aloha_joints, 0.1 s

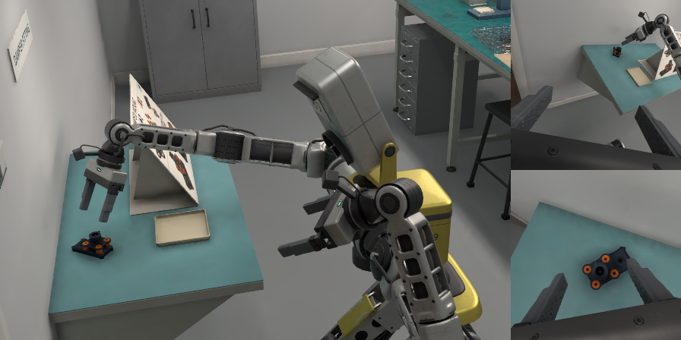R joints 93 26 -62 42 -98 82 -21, 681 -234 118, 42 31 -85, 58 -82 -1, 80. L joints 23 86 54 124 -53 92 26, 257 281 325, 68 -53 -49, -55 -83 13, 110. Torso joints 224. Base. Camera 448 1314 1011, -10 -88 -47, -99 15 -6
[0.403, 1.493, 0.944, 2.164, -0.930, 1.605, 0.450, 1.00, 1.619, 0.462, -1.088, 0.735, -1.718, 1.426, -0.374, 0.73, 0.224, 0.000, 0.000, 0.000]

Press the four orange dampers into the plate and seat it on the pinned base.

[0.402, 1.493, 0.943, 2.164, -0.930, 1.605, 0.450, 1.00, 1.640, 0.476, -1.085, 0.753, -1.713, 1.454, -0.364, 0.73, 0.224, 0.000, 0.000, 0.000]
